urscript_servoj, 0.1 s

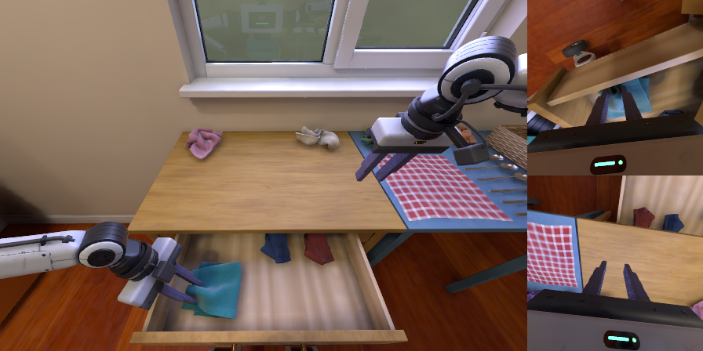R joints 119 58 -110 114 -86 79 -126, 473 -267 969, 25 0 -97, 0 100 0, 41. L joints 74 69 -111 129 78 -49 -45, 275 184 735, -8 -37 -92, 98 -22 0, 29. Torso joints 317. Base. Head 0 45. Camera 151 0 1289, 71 0 -71, 0 -100 0
servoj([2.0761, 1.0147, -1.9278, 1.9878, -1.5085, 1.3845, -2.1945]) # right
rq_move(174) # right
servoj([1.2923, 1.2069, -1.9333, 2.2478, 1.3665, -0.8636, -0.7851]) # left
rq_move(198) # left
set_torso([0.317])
set_base([0.000, 0.000, 0.0000])
set_head([-0.0008, 0.7855])

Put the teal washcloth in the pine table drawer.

servoj([1.2938, 1.2060, -1.9340, 2.2534, 1.3562, -0.8722, -0.7724]) # left
rq_move(218) # left
